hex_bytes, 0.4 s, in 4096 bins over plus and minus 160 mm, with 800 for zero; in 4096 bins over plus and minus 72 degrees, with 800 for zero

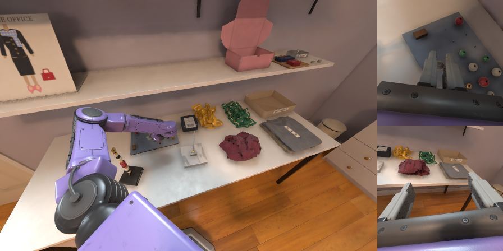R 530 384 -117, 3 12 99, 92 -38 2, 94. L -250 623 524, -71 65 28, 37 -1 93, 15. Head 34 45. Camera 1543, 0 71 71, 100 0 0

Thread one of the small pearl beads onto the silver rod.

8008008018008008000007217BB33A6AC80392CFFF800800
